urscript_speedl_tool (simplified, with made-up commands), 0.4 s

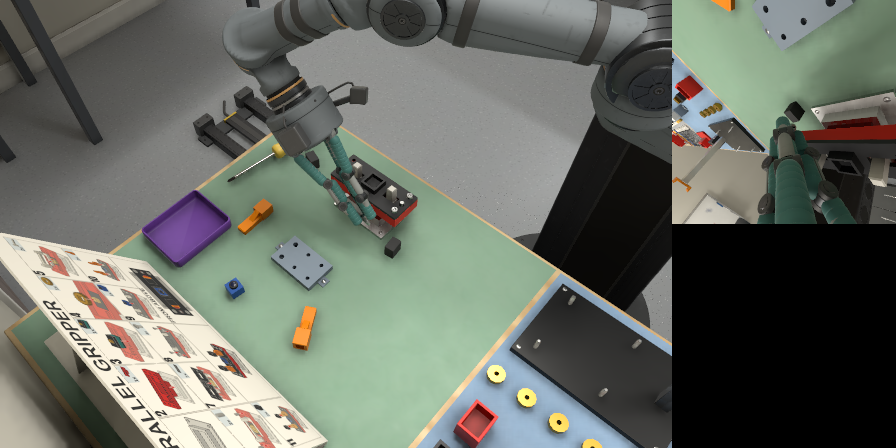R 17 723 528, 50 73 -46, -61 68 42, 13. Base. Camera 809, -3 82 57, 100 3 0

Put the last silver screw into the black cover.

speedl(in_tool([-0.051, -0.006, -0.074, -0.66, 0.21, -0.92]), a=5)
rq_move(234)
set_base([0.000, 0.000, 0.000])
